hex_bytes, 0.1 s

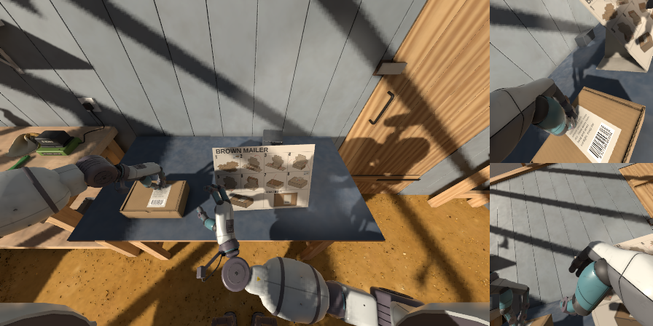R -146 537 292, -68 27 68, 39 -66 65, 62, tips 21 17 153, 30 99 155, 6 99 155. L -389 624 411, 1 100 0, -50 0 -87, 0, tips 20 -54 152, 30 -65 155, 6 -62 153. Base. Head 0 49. Camera 1517, 0 75 66, 100 0 0

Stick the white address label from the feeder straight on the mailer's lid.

8008008008008008007AE80080080080080080080080080081887C7F7800800800FFA800800800800800800800800800800800800800800
